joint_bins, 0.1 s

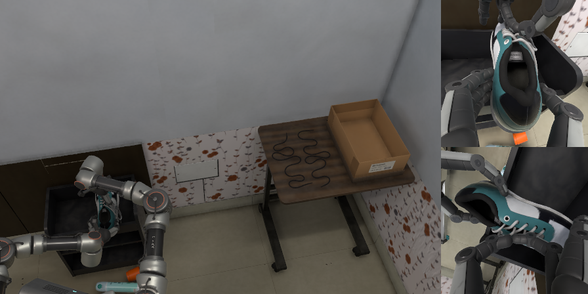R joints 100 28 -97 80 102 -93 34, 670 -211 528, -8 -2 -100, 95 30 -8, 0, tips 0 -12 126, 23 100 132, 0 3 130, -23 99 132. L joints 98 -8 -110 92 -153 68 14, 603 -183 470, 84 -34 -43, -37 -93 0, 74, tips 0 48 145, 23 -41 147, 0 -44 146, -23 -48 147. Torso joints 187. Base. Camera -541 -318 2212, 60 -22 -77, -36 -93 -2

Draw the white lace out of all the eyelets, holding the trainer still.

128 128 128 128 128 128 128 0 128 128 128 128 125 130 128 128 128 128 126 130 128 128 128 128 128 128 128 120 128 128 128 128 128 128 128 128 128 128 128 128 128 128 128 128
